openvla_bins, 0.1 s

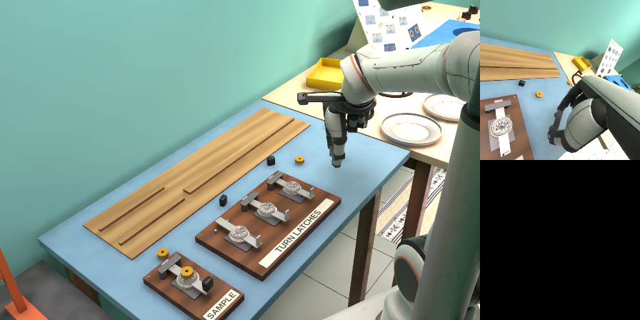R 218 -22 1140, 5 82 58, 0 -58 82, 29, tips 21 32 177, 21 101 178, 9 64 89, -14 61 80, -31 59 72. Base. Camera 736, -4 -82 -57

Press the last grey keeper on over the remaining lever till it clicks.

115 133 121 128 136 133 26 128 128 128 128 128 128 128 128 128 128 128 128 128 128 128 128 128 128
